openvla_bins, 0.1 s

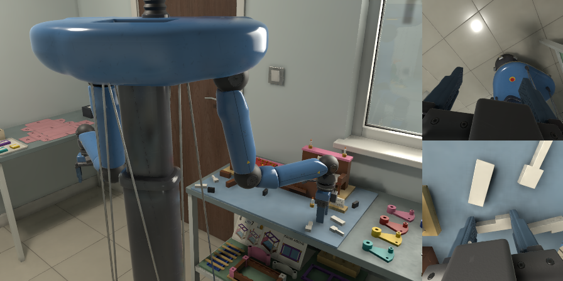R 440 298 1438, 1 93 37, -49 33 -81, 55. L -539 172 1644, 1 93 36, 99 -6 12, 94. Base. Camera 1563, -1 -93 -37

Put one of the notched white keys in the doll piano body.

126 120 129 128 121 125 131 128 128 128 128 128 128 255 128 128 128
